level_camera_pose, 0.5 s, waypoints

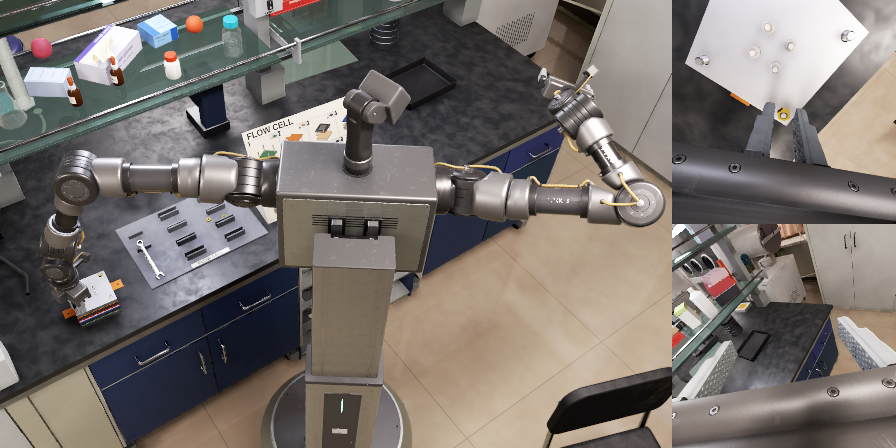R 634 1066 1433, 25 29 92, 94 18 -30, 110. L -674 1620 1070, 0 100 0, 81 0 -58, 21. Base. Camera 1710, 3 76 65, 100 -3 0
R658767608525529592594518470110 L332905518500600500581500442021 B500500500

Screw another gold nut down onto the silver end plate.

L332905518500600500585500552021
